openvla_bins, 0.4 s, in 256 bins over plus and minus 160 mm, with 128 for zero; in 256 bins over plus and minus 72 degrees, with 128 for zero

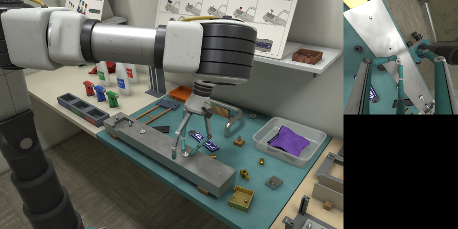R 47 123 910, -22 92 32, -96 -27 12, 51, tips 0 -20 200, 48 28 205, -17 10 200. Base. Camera 672, -8 -85 -52

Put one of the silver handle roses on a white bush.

134 116 136 125 152 134 97 128 112 128 119 123 125 114 136 128 128 128 128
